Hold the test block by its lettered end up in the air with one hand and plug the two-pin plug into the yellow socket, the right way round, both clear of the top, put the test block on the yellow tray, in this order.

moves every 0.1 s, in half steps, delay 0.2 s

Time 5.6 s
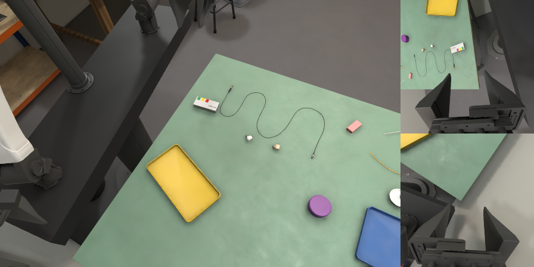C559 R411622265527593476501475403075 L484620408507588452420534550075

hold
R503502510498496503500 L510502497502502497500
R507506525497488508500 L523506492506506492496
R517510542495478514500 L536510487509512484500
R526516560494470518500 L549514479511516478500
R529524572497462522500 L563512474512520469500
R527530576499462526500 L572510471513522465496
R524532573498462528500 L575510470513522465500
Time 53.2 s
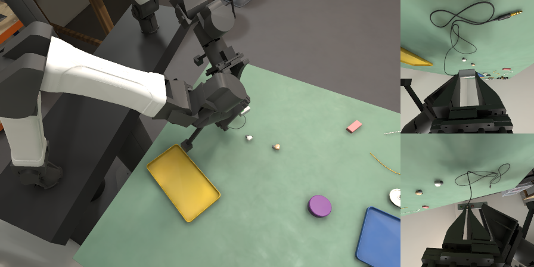C559 R510645353554559560440477577004 L508644361544559433578511562033

R523488516483492496500
R521486515483490496500
hold
R521488515
hold
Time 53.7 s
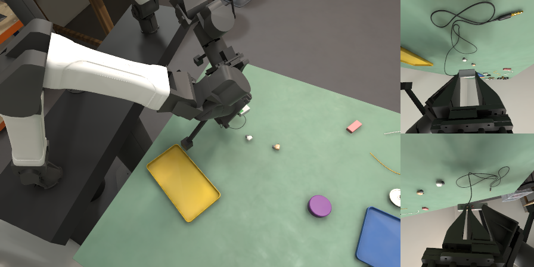C559 R511645353551565556440481577004 L508644361544559432578512561033

hold
hold
R531470522504496483500 L460486469490518507500
R536454528509494477500 L448484463487524511500
R541444532510494473500 L439482459486528512500
R546440535511494471500 L432480457485530514500
R546440535 L432480457485530514500
R546440535
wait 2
R558422543513490460500 L406476443481542521500
R571404553516488453500 L379470429476554527500
R582388561518486444500 L357466418472562532500
R591372569521484436500 L337462411469570537500
R596356578523482430500 L318458408467580540500
R605340587526480423500 L298454401465588546500
R614320595529478415500 L272448397460598553500
R622302604532476407500 L247444394458606556500
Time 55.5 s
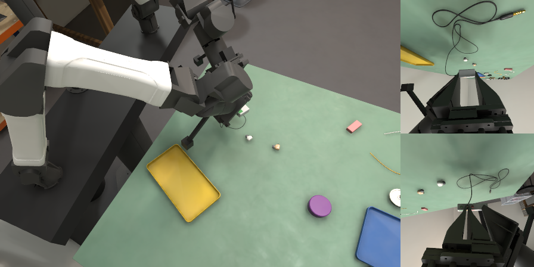C559 R511644353550567555438483577004 L507643360542558430580514559033

R623300607531476404500 L244444394458608559500
R622302604530476406500 L249444398459606557500
R615320594529478415500 L273452402462596549500
R606340582526480423500 L300458409466584545500
R596360573523484433500 L327464419471574538500
R585378563519486442500 L353470427474562533500
R575398550518488451500 L380476437477552525500
R564416541513490460500 L405482447482540519500
R551434531510494468500 L431486459485530514500
R537452524508496479500 L458490473490520507500
R524470515505498486500 L482492487493508503500
R511484508502500494500 L500494500498500499500
R508486506501500496500 L503494502498498496500
hold
R510486507
hold
hold
R500494503500500500500 L510494507501496496500
R494502498499502504500 L521496515502490494500
R487510494497502508500 L529498521504488491500
R483514490497504510500 L534498524505484489500
R483516490 L533498523
R483514493 L529496521504486491500
R494504501499502504500 L514494508502494494500
R504494508501500498500 L500492497498500499500
R507490507502500497500 L496492495498502499500
R507490507 L496492495
L496492495498502499500
hold
hold
R508492506502500497513
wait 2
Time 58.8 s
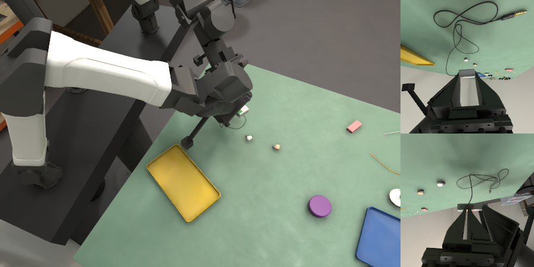C559 R510645353550567555439482577004 L508644361543559432579513560033

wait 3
R492488494501498498500
R477482481502498501500
R457472467
R436460452 L499494494
R425448430501504498500 L492502480503500500500
R424440414499512494500 L481510457504498501500
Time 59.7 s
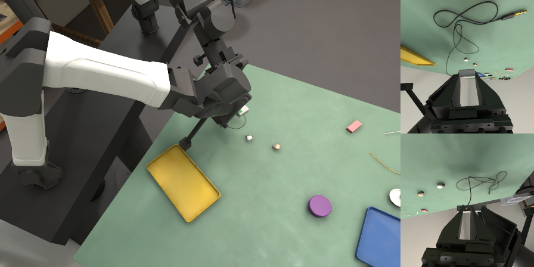C559 R507645350549568554439482577017 L508644361543559432579513560033

R423446404496526492500 L464510430507500500500
R423458398493536490500 L451510406508500499500
R420470392493542490500 L445508395508500499500
R419474386490548490500 L444508392508498496500
R412480381490550493500 L446510393508496496500
